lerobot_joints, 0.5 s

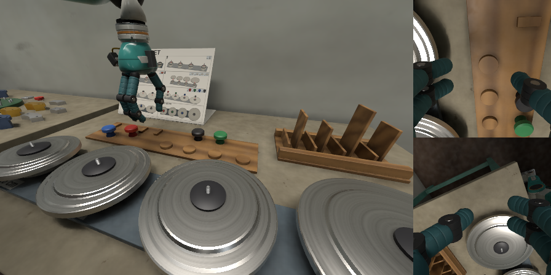R joints 144 119 -114 121 109 -102 -130, 305 -429 281, 0 0 -100, -94 35 0, 33, tips 0 -17 145, 12 33 146, -12 33 146. L joints 78 71 -63 99 -91 87 41, 490 289 109, 0 -1 -100, 100 -7 0, 58, tips 0 38 146, 12 -37 147, -12 -37 147. Torso joints 466. Base. Head 19 29. Camera 193 30 233, 83 29 -49, 33 -94 0
{"right_j1.pos": 144.4, "right_j2.pos": 118.6, "right_j3.pos": -113.5, "right_j4.pos": 121.3, "right_j5.pos": 108.5, "right_j6.pos": -101.8, "right_j7.pos": -129.6, "right_grip.pos": 26, "right_thumb_x.pos": 0.0, "right_thumb_y.pos": -17.2, "right_thumb_z.pos": 145.4, "right_index_x.pos": 11.5, "right_index_y.pos": 33.0, "right_index_z.pos": 146.5, "right_middle_x.pos": -11.5, "right_middle_y.pos": 33.0, "right_middle_z.pos": 146.4, "left_j1.pos": 77.9, "left_j2.pos": 70.7, "left_j3.pos": -63.1, "left_j4.pos": 98.5, "left_j5.pos": -90.9, "left_j6.pos": 86.7, "left_j7.pos": 40.7, "left_grip.pos": 46, "left_thumb_x.pos": 0.0, "left_thumb_y.pos": 37.8, "left_thumb_z.pos": 145.6, "left_index_x.pos": 11.5, "left_index_y.pos": -36.9, "left_index_z.pos": 146.6, "left_middle_x.pos": -11.5, "left_middle_y.pos": -36.9, "left_middle_z.pos": 146.5, "t1.pos": 465.9, "forward.pos": 0.0, "left.pos": 0.0, "turn_left.pos": 0.0, "pan.pos": 19.2, "tilt.pos": 29.0}

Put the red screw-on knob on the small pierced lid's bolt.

{"right_j1.pos": 144.4, "right_j2.pos": 118.6, "right_j3.pos": -113.5, "right_j4.pos": 121.3, "right_j5.pos": 108.5, "right_j6.pos": -101.8, "right_j7.pos": -129.6, "right_grip.pos": 26, "right_thumb_x.pos": 0.0, "right_thumb_y.pos": -17.2, "right_thumb_z.pos": 145.5, "right_index_x.pos": 11.5, "right_index_y.pos": 33.5, "right_index_z.pos": 146.9, "right_middle_x.pos": -11.5, "right_middle_y.pos": 33.0, "right_middle_z.pos": 146.3, "left_j1.pos": 73.0, "left_j2.pos": 73.3, "left_j3.pos": -62.9, "left_j4.pos": 83.0, "left_j5.pos": -91.2, "left_j6.pos": 82.4, "left_j7.pos": 35.1, "left_grip.pos": 46, "left_thumb_x.pos": 0.0, "left_thumb_y.pos": 37.7, "left_thumb_z.pos": 145.6, "left_index_x.pos": 11.5, "left_index_y.pos": -37.2, "left_index_z.pos": 146.7, "left_middle_x.pos": -11.5, "left_middle_y.pos": -37.7, "left_middle_z.pos": 146.6, "t1.pos": 465.9, "forward.pos": 0.0, "left.pos": 0.1, "turn_left.pos": 0.0, "pan.pos": 19.1, "tilt.pos": 29.0}
